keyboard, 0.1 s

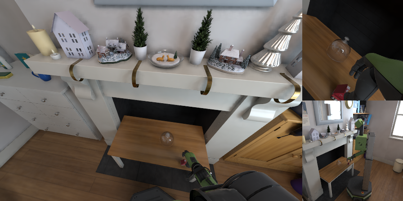R 254 870 251, -2 99 16, -7 -16 98, 44, tips 15 17 124, 24 77 125, 7 77 125, -10 40 66. Base. Head -14 45. Camera 965, 0 70 71, 100 0 0

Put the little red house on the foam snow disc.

> f2 x1
